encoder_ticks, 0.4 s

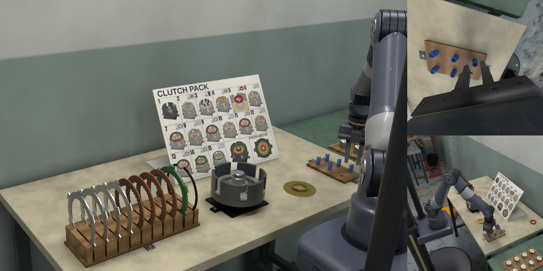R joints 42 41 89 0 49 14, 397 -307 58, 0 0 -100, -83 -55 0, 26. Torso joints 494. Base. Camera -586 985 749, 76 -53 -38, -56 -83 5
2529,2518,3061,2047,2610,2209,26,494,0,0,2048

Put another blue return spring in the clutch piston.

2529,2546,3065,2047,2577,2209,26,494,0,0,2048
